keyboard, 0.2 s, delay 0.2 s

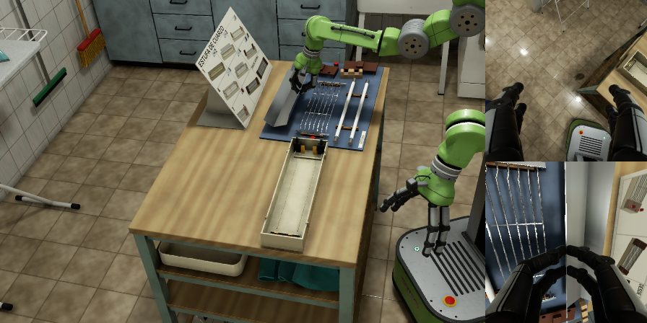R 95 1151 1707, -25 96 9, -92 -26 29, 0, tips 18 -4 145, 18 6 145, -18 6 145, -18 -5 145. L 277 972 856, -40 90 -18, -43 -1 90, 126, tips 18 74 147, 18 -74 147, -18 -74 147, -18 74 147. Base. Camera 1246, -7 65 75, 99 10 0

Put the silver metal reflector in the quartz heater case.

R> a1 r5 s45
